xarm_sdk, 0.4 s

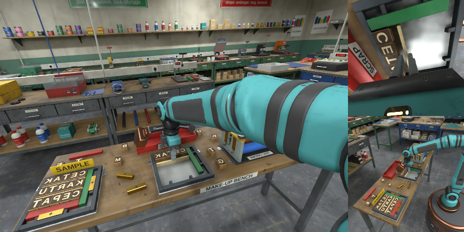R 574 -3 44, 0 0 -100, -99 16 0, 13. Camera 71 209 498, 82 -37 -43, -43 -90 -5
arm.set_servo_cartesian([574.2, -2.6, 44.2, 179.8, 0.1, -99.5])
arm.set_gripper_position(99)

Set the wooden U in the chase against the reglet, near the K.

arm.set_servo_cartesian([609.8, -61.3, 83.3, 179.8, 0.2, -99.9])
arm.set_gripper_position(400)
